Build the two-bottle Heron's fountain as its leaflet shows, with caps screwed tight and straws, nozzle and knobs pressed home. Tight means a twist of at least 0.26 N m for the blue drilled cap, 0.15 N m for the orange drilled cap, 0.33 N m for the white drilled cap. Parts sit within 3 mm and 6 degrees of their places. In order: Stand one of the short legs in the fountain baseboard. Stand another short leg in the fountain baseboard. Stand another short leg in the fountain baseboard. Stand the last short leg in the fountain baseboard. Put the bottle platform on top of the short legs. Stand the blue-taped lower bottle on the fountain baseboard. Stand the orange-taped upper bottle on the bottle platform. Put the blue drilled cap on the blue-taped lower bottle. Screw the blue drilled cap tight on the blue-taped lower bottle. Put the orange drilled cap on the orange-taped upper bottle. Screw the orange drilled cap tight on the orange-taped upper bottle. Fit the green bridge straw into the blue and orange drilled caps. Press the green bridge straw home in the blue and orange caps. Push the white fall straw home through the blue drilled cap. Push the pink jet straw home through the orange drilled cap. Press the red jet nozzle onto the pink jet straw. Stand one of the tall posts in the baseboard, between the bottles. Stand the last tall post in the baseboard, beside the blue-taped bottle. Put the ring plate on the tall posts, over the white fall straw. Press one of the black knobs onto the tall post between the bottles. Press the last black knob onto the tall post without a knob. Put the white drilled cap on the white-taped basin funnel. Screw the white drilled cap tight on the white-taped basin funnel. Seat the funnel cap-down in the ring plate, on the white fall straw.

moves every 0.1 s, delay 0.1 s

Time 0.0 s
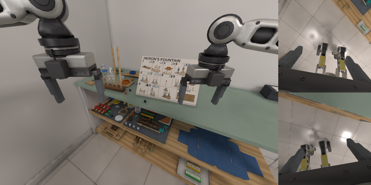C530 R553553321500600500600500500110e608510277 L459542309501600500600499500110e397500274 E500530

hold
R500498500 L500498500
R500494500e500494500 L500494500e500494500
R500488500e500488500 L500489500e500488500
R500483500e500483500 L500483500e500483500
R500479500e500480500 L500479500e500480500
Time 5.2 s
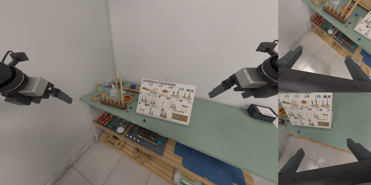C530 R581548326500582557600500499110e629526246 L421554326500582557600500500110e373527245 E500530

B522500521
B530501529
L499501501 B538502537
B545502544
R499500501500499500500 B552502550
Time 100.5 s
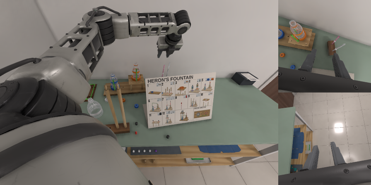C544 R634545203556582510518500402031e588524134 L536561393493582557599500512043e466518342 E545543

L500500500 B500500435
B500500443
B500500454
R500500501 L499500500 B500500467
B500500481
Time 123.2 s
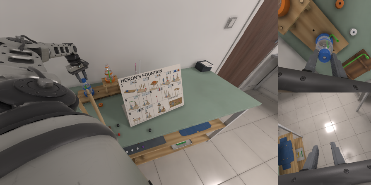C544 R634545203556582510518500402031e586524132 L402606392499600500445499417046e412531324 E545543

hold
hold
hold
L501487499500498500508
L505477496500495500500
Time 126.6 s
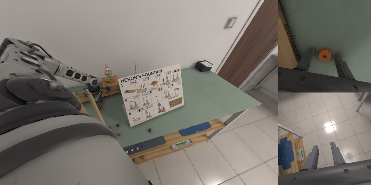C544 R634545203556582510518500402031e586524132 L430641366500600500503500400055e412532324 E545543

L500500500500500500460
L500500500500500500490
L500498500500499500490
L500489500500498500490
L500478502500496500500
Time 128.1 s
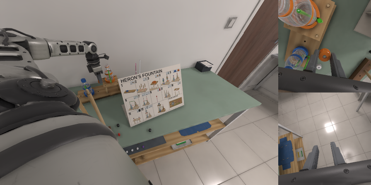C544 R634545203556582510518500402031e586524132 L436599386501600499557499418029e410527321 E545543

L509462533501480500500
L510464534501480500500
L510469535500480501500e544509529
L510477534500480501500
L508491525501483501500
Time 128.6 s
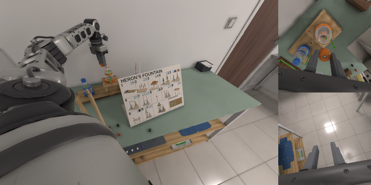C544 R634545203556582510518500402031e586524132 L441579404501600499584498445029e426535334 E545543

L505506514501488501500
L500509507501494501500
L500505503
hold
hold
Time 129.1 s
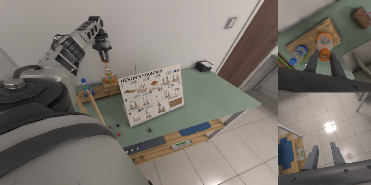C544 R634545203556582510518500402031e586524132 L443579411501600500593499462029e438534340 E545543

hold
hold
L500502499
L500504498500500501500
L500506499
L500506500
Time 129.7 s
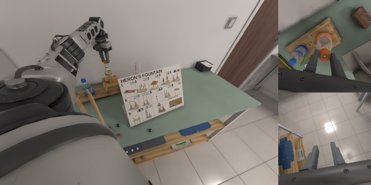C544 R634545203556582510518500402031e586524132 L443580411500600500592500462029e437535340 E545543

L500506500
L500506500
L500506500
L500505500
L500503500
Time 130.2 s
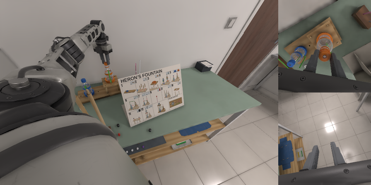C544 R634545203556582510518500402031e586524132 L443583411500600500592500462029e437536339 E545543

hold
hold
L500502500500499500505
L500504500
L500503500
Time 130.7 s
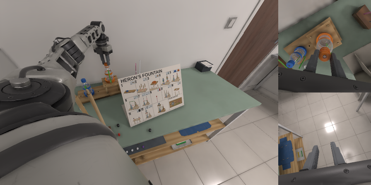C544 R634545203556582510518500402031e586524132 L443584411500600500593500462029e436537339 E545543

L500502500500504500500
L500502500500521500500
L500502500500539500500
L500502500500548500500
L500502500499550500500
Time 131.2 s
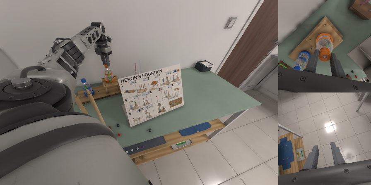C544 R634545203556582510518500402031e586524132 L443585411500600500577500437030e436537339 E545543

L500501500499550500500
L500501500500550500500
L499502500500550500500
L499502500500549500500
L500501500500549501500
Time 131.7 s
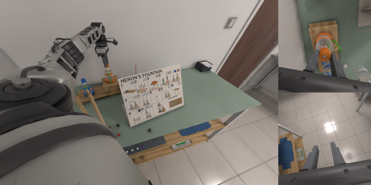C544 R634545203556582510518500402031e586524132 L443585410500600500494500400030e436537339 E545543

L500501500500549501500
L499502500500549500500
L499501500500549500500e497498500
L500501501500549500500
L500502501499546501500
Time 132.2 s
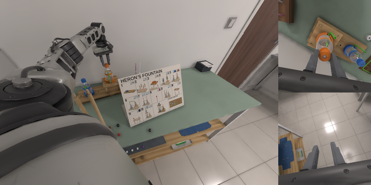C544 R634545203556582510518500402031e586524132 L443585410499600501416500445030e435537339 E545543

L500501500500529501500
L500501500500510500500
hold
L500501500500500500500
hold
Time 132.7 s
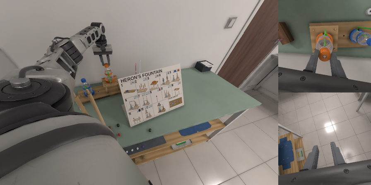C544 R634545203556582510518500402031e586524132 L443585410499600501401499486030e435537339 E545543

hold
L500501501500500500515
hold
L500501500
hold
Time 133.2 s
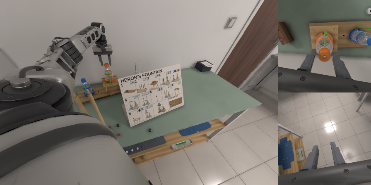C544 R634545203556582510518500402031e586524132 L443585410499600501401499487045e435537339 E545543

L500500500500496500500
L500500500500478500500
L500500500500459500500
L500500500500450500500
L501500500500449500500
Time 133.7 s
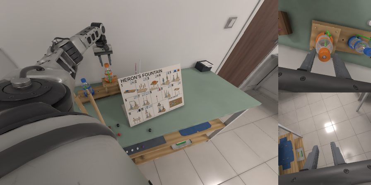C544 R634545203556582510518500402031e586524132 L443585410499600500410499456045e435537339 E545543

L500500500500449500500e501497501
L500500500500449500500
L499500500501448500500
L500500500500449500500
L500500500500449500500
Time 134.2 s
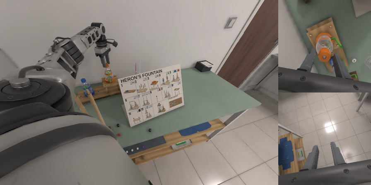C544 R634545203556582510518500402031e586524132 L443585410499600500486500401045e436537339 E545543

L501500500500449500500
L500500500501449500500
L500500500501449500500
L499500501500448500500
L500500501500448500500
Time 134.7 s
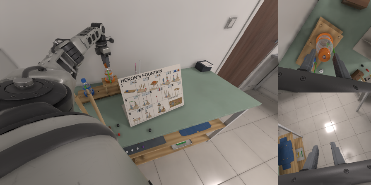C544 R634545203556582510518500402031e586524132 L443585410500600500574500433045e436538339 E545543

L501500500500449500500e500499500
L500500499500449500500
L499500500501449500500
L499500500501449500500
L500500500500449499500
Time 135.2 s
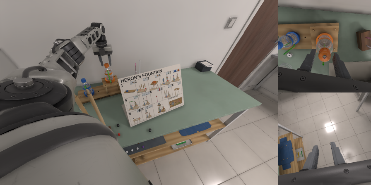C544 R634545203556582510518500402031e586524132 L443585410500600500597500524045e436538339 E545543

L500500500500449499500
L500500500500449500500
L500500500500448500500e498497499
L500501500500448500500
L500500500501452500500
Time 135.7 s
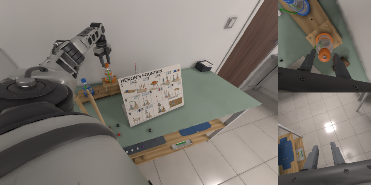C544 R634545203556582510518500402031e586524132 L443585410500600500535500594045e436538339 E545543

L500500500501471500500
L500499500500490500500
L500500500
hold
L500500500500500500495
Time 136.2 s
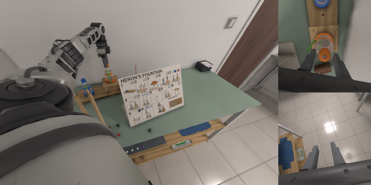C544 R634545203556582510518500402031e586524132 L443585410500600501489499599045e436538339 E545543

hold
L500500500500500500495
hold
L500500500500500500495
hold
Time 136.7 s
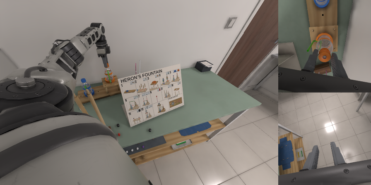C544 R634545203556582510518500402031e586524132 L443585410500600501489499599034e436538339 E545543

L500500500500501500495
hold
L500500500500503500495
L500500500500521500500
L500500500500541500500
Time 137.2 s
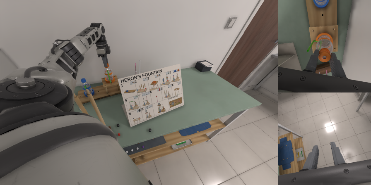C544 R634545203556582510518500402031e586524132 L443585410500600501492499600030e436538339 E545543

L500500500500550500500
L500501500500551500500
L501501500500551500500
L501501500499551500500
L500501500499551501500
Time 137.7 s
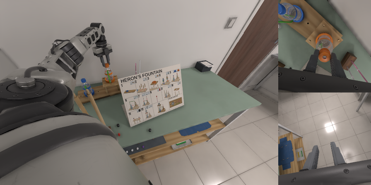C544 R634545203556582510518500402031e586524132 L443585410500600501572499570030e435538339 E545543

L500500500500551501500
L500501499500551500500
L500501499499551500500
L500501500499551500500
L500501500499552500500
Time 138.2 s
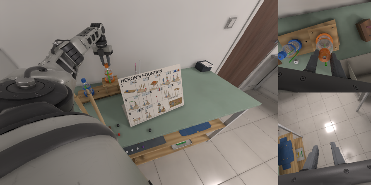C544 R634545203556582510518500402031e586524132 L443586410500600500598500481030e436538339 E545543

L500501500500552501500e498496500
L500501500500551501500
L499500499499551500500
L500501499499551500500
L500501500500551500500
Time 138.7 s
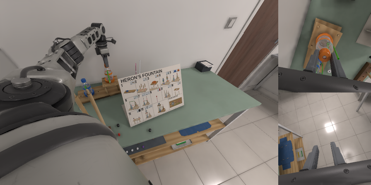C544 R634545203556582510518500402031e586524132 L443586410500600500539500408030e436537339 E545543

L499501500500551500500
L499501500500551500500
L500501500500551501500
L500501500500552501500
L499501500499549501500
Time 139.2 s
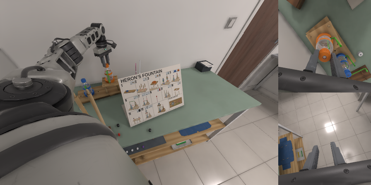C544 R634545203556582510518500402031e586524132 L443586410499600500447500415030e435537339 E545543

L499501500499531500500
hold
L500501500500503500500
hold
hold
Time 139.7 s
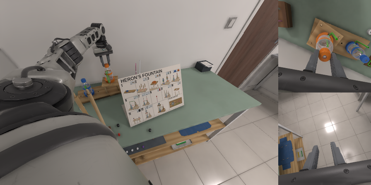C544 R634545203556582510518500402031e586524132 L443586410499600500415500448030e435537339 E545543

L500501500500482500500
L500501500500466500500
L501501500500475500500
L500501500500491500500
hold
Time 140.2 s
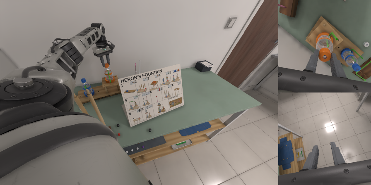C544 R634545203556582510518500402031e586524132 L443586410499600500434500424030e435538339 E545543

hold
hold
L500500500500500500517
hold
hold
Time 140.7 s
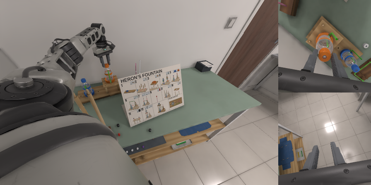C544 R634545203556582510518500402031e586524132 L443586410499600500436500424047e435538339 E545543

hold
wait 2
L500484500
L500468500
L501458500
L501456500
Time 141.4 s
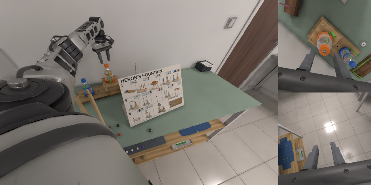C544 R634545203556582510518500402031e586524132 L443577410499600500436500424047e436535339 E545543

L500460500
L500469500
L500483500
L500495500
hold
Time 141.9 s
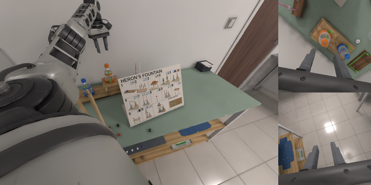C544 R634545203556582510518500402031e586524132 L443561410499600500435500424047e441527341 E545543

hold
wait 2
B500500492
B500500478
R500500499 L502500500 B500500463
B500500451
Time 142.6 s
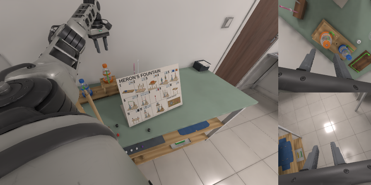C544 R634545203556582510518500402031e586524131 L443561410499600500436500424047e441527341 E545543

R500500499 L502499500 B500500441
R500500499 B500500433
L501500501 B500500429
B500500430
B500500433
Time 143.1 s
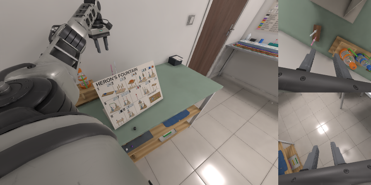C544 R634545203556582510518500402031e585524131 L443561410499600500436500424047e442527341 E545543

B500500440
B500500450
L499500499 B500500463
R500500501 B500500477
L498500500 B499500491
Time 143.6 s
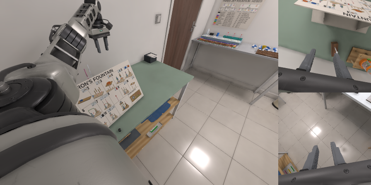C544 R634545203556582510518500402031e585524131 L443561410499600500435499424047e441527341 E545543

R500500501 L498500500 B492500499
L498500500 B479500501
B464500500
B453500500
B445500500
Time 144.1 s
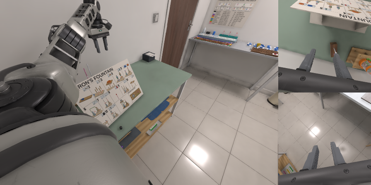C544 R634545203556582510518500402031e586524131 L443561410499600500436499424047e441527341 E545543

B441500500
B440500500
B444500500
B451500500
B460500500
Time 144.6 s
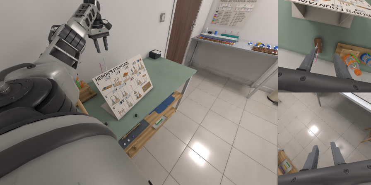C543 R634545203557582510518500402031e586524132 L443561410499600500435500424047e441527341 E545543

B472500500
B486500500
B497500505
B501500516
B501500530
